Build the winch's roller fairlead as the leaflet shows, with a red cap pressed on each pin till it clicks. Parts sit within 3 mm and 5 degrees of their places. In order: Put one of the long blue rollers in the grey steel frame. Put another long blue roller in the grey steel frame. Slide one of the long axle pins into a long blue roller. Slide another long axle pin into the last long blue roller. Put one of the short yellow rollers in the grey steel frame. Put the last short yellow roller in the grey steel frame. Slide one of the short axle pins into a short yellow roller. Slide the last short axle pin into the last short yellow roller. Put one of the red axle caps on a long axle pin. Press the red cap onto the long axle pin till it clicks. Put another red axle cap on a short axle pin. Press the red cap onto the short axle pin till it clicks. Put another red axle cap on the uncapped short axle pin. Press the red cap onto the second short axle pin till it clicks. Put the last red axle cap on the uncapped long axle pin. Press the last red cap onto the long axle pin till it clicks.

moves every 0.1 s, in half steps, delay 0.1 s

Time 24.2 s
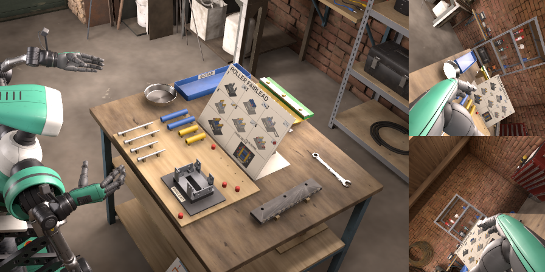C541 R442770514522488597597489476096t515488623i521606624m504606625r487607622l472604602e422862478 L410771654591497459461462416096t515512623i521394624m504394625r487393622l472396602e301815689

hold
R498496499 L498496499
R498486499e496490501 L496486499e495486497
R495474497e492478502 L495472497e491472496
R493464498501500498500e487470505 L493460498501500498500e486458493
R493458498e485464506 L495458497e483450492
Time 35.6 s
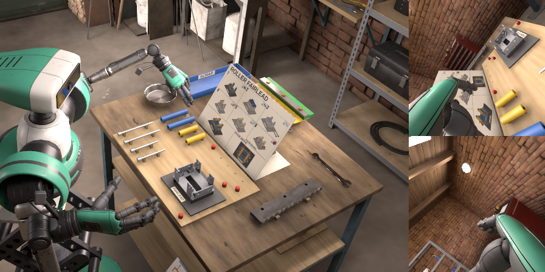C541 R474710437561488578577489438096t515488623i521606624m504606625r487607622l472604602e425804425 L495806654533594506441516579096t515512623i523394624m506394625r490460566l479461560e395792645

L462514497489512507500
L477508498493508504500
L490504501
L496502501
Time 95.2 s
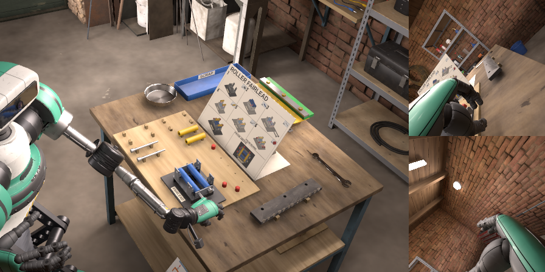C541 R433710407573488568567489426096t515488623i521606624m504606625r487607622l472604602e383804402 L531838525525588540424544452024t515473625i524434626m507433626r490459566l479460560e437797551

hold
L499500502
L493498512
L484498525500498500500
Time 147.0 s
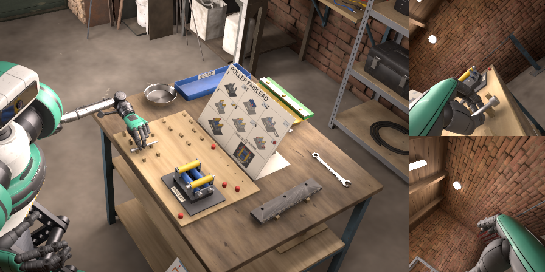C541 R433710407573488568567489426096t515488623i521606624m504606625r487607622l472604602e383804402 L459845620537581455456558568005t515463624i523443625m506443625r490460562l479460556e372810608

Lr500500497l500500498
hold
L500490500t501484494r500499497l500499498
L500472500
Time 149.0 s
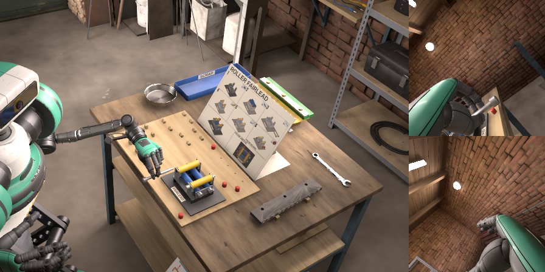C541 R433710406573488568567489426096t515488623i521606624m504606625r487607622l472604602e383804402 L477825561539578452459562567005t515463624i524443625m506443625r490458556l478458551e370819593

hold
hold
L507504504502500500500
L513506509
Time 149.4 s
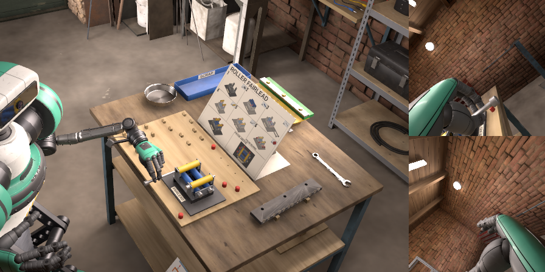C541 R433710407573488568567489426096t515488623i521606624m504606625r487607622l472604602e383804402 L478828561539578451459562566005t515463624i524443625m506443625r490458556l478458551e371819592

L518504512
L518500514
L522498515
L528498520
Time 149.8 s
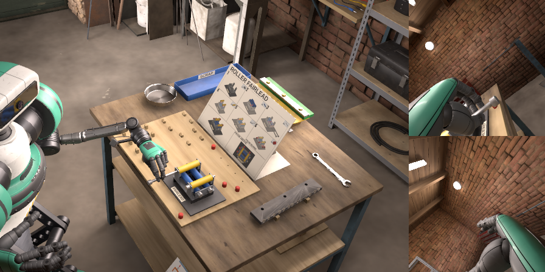C541 R433710407573488568567489426096t515488623i521606624m504606625r487607622l472604602e383804402 L481829563539578452459562567005t515463624i524443625m506443625r490458556l478458551e374819593

L536498526
L543498530
L540498529
L535498524
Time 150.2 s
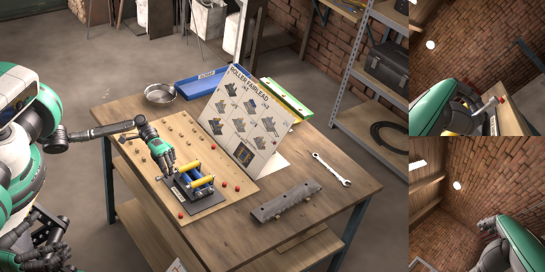C541 R433710407573488568567489426096t515488623i521606624m504606625r487607622l472604602e383804402 L489829569539578452459562567005t515463624i524443625m506443625r490458556l478458551e381818595

L520498513
hold
hold
hold
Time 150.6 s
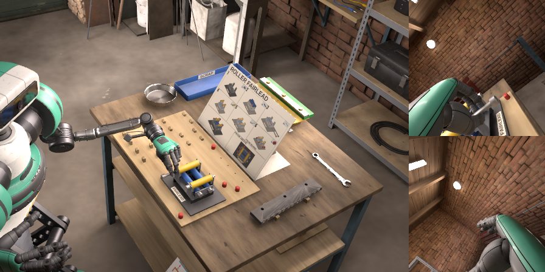C541 R433710407573488568567489426096t515488623i521606624m504606625r487607622l472604602e383804402 L493828571539578452459562567005t515463624i524443625m506443625r490458556l478458551e386817596

hold
Lt501488496i499506498m500506497
Lt500496499i500502499m500502499
Lt500501500i500499500m500499500
Lt500501500i500498500m500499500
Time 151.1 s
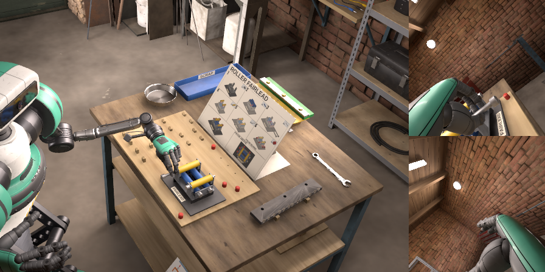C541 R433710407573488568567489426096t515488623i521606624m504606625r487607622l472604602e383804402 L493829571540578452459562567005t515464624i524443625m506443625r490458556l478458551e386817596

Lt500501500i500498500m500498500
L500500500t500502500i500497500m500497500
Lt500505500i500495500m500494500r500501502l500501501
Lt500507500i500494500m500494500r500503503
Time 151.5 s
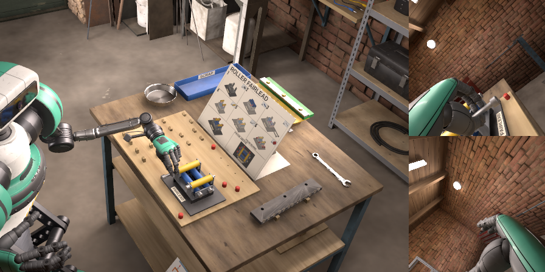C541 R433710407573488568567489426096t515488623i521606624m504606625r487607622l472604602e383804402 L493828571540578452459562567010t515466624i524440625m506440625r490458556l478458551e386817596

Lm500495500r500501506l501502505
Lr500501504l501501504
Lr500500503
Lr500500502l500500502
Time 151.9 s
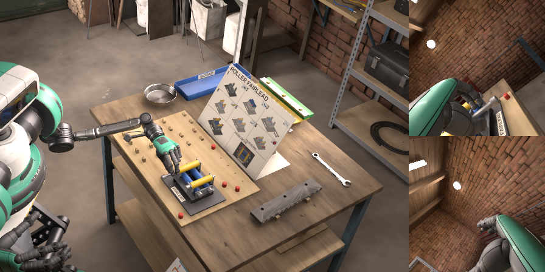C541 R433710407573488568567489426096t515488623i521606624m504606625r487607622l472604602e383804402 L493829571540578452459562567023t515472624i524434625m506434625r490460561l478461555e386818596

L498498500r500500502
L489488505r500500502l500500502
L475480506501498498500r500500502
L451484496503494495500r500500502l501500502
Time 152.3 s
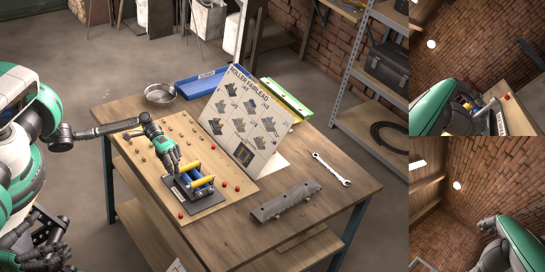C541 R433710407573488568567489426096t515488623i521606624m504606625r487607622l472604602e383804402 L491827572540578452459562567023t515473624i524434625m506434625r490460564l478461557e386817596

L429498479506490490500r500500502
L421514465508488490500
L430524460508488490500l500500501
L463530468504492493500
